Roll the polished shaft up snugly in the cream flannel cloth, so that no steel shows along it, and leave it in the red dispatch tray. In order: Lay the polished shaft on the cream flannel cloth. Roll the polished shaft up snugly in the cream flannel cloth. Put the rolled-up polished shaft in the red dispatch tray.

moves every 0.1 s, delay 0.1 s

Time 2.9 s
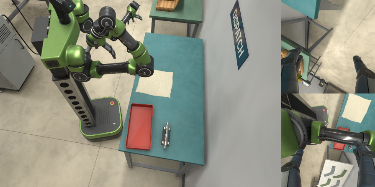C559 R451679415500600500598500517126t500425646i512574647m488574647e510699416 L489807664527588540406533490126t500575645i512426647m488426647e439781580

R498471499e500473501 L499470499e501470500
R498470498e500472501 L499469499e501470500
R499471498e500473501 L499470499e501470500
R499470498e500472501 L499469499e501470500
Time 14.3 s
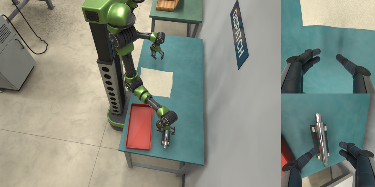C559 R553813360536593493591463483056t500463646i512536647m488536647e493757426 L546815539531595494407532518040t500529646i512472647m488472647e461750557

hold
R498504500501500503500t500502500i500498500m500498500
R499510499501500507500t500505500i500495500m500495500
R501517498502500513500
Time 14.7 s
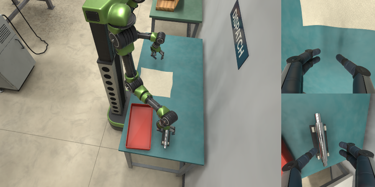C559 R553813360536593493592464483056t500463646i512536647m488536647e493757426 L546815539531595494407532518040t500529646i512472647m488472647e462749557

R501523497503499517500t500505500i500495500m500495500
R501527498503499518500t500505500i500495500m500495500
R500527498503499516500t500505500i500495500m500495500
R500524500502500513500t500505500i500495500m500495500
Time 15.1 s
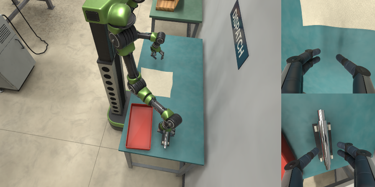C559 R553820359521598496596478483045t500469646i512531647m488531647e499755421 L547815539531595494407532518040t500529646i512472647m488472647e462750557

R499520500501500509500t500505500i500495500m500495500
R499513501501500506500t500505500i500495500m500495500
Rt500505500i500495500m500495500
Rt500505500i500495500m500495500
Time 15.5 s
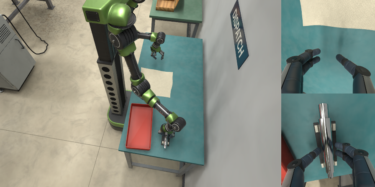C559 R553827359510600498598490483033t500475646i512525647m488525647e505753416 L547815539531595494407532518040t500529646i512472647m488472647e461749557

Rt500505500i500495500m500495500
Rt500505500i500495500m500495500
Rt500505498i500497499m500497499
Rt500514494i500490496m500490496
Rt500522489i500483493m500483493
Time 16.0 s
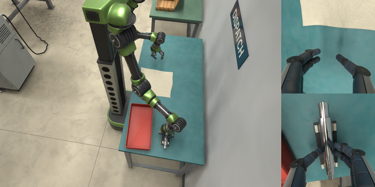C559 R553828359508600499598492483025t500479646i512521647m488521647e506752416 L547815539531595494407532518040t500529646i512472647m488472647e462749557

Rt500524489i500481493m500481493
Ri500481493m500481493
hold
R500497501
R500494501499500498500t500522490
R499488501499500496500
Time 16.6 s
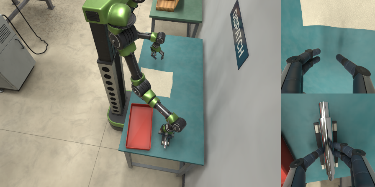C559 R553828359509600499598491483022t500481644i512520646m488520646e506752416 L547815539531595494407532518040t500529646i512472647m488472647e462750557

R499480501498500491500
R498472501498500488500
R498472501498500488500
R497473502498500490500
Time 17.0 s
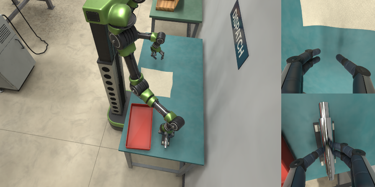C559 R553823359517599497597483483022t500481644i512520646m488520646e502754419 L547815539531595494407532519040t500529646i512472647m488472647e461749557

R498480501
hold
hold
hold
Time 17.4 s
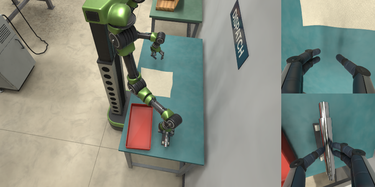C559 R553818359523597496596476483022t500481644i512520646m488520646e498756421 L547815539531595494407532518040t500529646i512472647m488472647e461749557

hold
hold
hold
hold
R497495508499500497500
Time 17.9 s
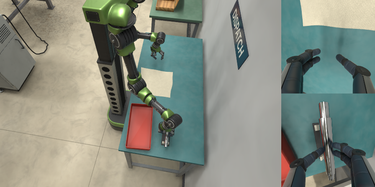C559 R553818359524597496596476483022t500481644i512520646m488520646e498756422 L547815539531595494407532518040t500529646i512472647m488472647e461749557

R496493515499500495500
R492490531499500492500
R489487546498500490500
R485488560498500491500
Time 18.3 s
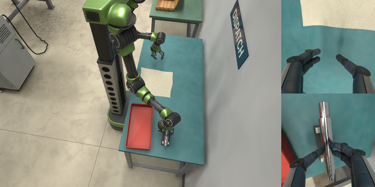C559 R552817363529596495594471483022t500481644i512520646m488520646e492758428 L547815539531595494407531519040t500529646i512472647m488472647e461749557

R482491569498500492500
R481494573
R481496575500500496500
R481496575
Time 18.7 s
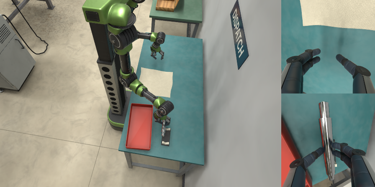C559 R547815384536593493592464484022t500481645i512520646m488520646e477759444 L546815539531595494407532518040t500529646i512472647m488472647e462750558

R481497576501500499500
R481497576
R480498576501500501500
R480498575
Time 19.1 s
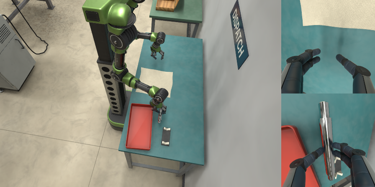C559 R543815404537593493591463484022t500481645i512520646m488520646e465757450 L547815539531595494407532518040t500529646i512472647m488472647e462750557

R480498575501501502500
R481498575
R481498575502500503500
R481498575502500504500
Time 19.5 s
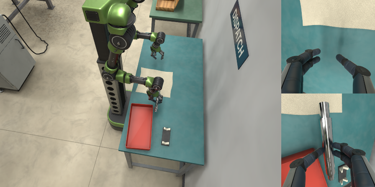C559 R537815427535593492592464483022t500481645i512520646m488520646e450754447 L546815540531595494407532518040t500529646i512472647m488472647e462750557

R481498575502500505500
R481498576502500506500
R482499576502500507500
R483502575503500508500
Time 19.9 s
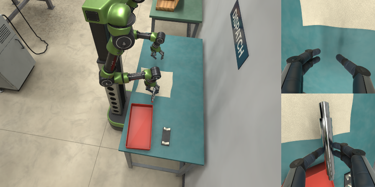C559 R532815450531595493593468482022t500481645i512520646m488520646e447752433 L546815539531595494407532518040t500529646i512472647m488472647e462750557

R486506572503500510500
R490512563503500511500
R495517554503500513500
R500522545504500514500
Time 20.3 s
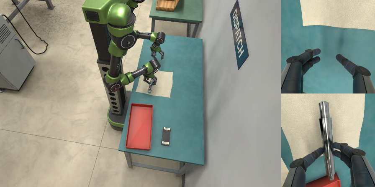C559 R527817472523597495595477481022t500481644i512520646m488520646e458755426 L546815539531595494407532518040t500529646i512472647m488472647e462750557

R504526538504500515500
R506526529504500514500t500521491i500480492m500481492
R506523522503500511500
R504518513502500508500
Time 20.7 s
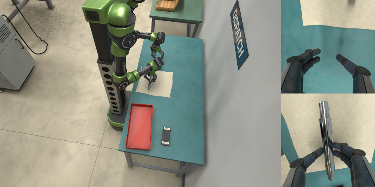C559 R527825484508600498598492481022t500481645i512520646m488520646e470758433 L547815540531595494407532518040t500529646i512472647m488472647e462750558

R502514507
R500508503
R499503501501500501500
hold
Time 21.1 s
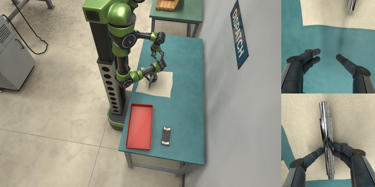C559 R528831488501600499598499481022t500481645i512520646m488520646e475759437 L547815540531595494407532518040t500529646i512472647m488472647e462750557

hold
hold
R500499500t500511497i500490497m500490497
Rt500499500i500499500m500499500
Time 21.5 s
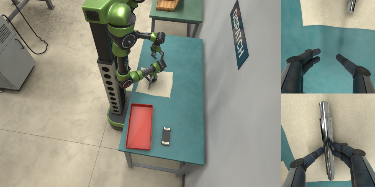C559 R528832488501600500598499481022t500481645i512520646m488520646e475759437 L547815540531595494407532518040t500529646i512472647m488472647e462750557

Rt500499500i500502500m500502500
R499499500t500498500i500503500m500503500
Rt500498500i500504500m500504500
Rt500494500i500506500m500506500
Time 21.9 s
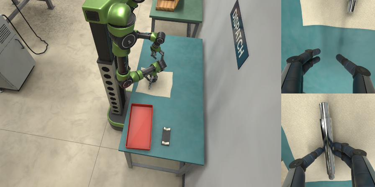C559 R528831488501600500598499481028t500478645i512523647m488523647e475759437 L546815540531595494407532518040t500529646i512472647m488472647e462749557

Rt500494500
Rt500495500
hold
hold
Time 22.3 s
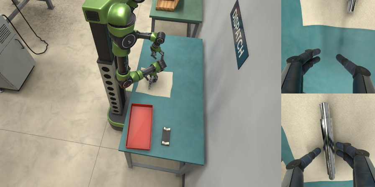C559 R528832488501600500598499481039t500472645i512528647m488528647e475759437 L546815540531595494407532518040t500529646i512472647m488472647e462749557

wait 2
R500497500
R499492500500500498500
R499485499499500496500 L497500499
R498477499499501494500 L493502496500500501500
R493476494498501493500 L485505491501500503500
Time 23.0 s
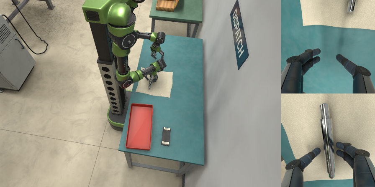C559 R528830488502600500598498481040t500471645i512528647m488528647e475759436 L546815540531595494407532518040t500529646i512472647m488472647e461749558

R484480485 L476509485501500505500
R475488474 L467513480501500507500
R466495465 L461515476501500509500
R461500459500500501500 L458517474502501510500
